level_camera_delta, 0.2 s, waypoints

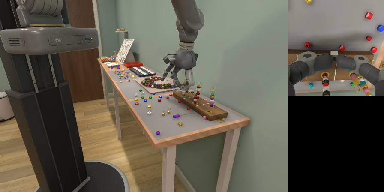R 160 242 723, -6 99 14, -39 -15 91, 5, tips 0 -18 158, 30 111 168, 0 11 160, -30 114 166. Base. Camera 1138, -1 36 93, 100 3 0

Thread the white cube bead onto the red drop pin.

R537481486499501499495t500501499i500501500m500497499r500497502 B500500500
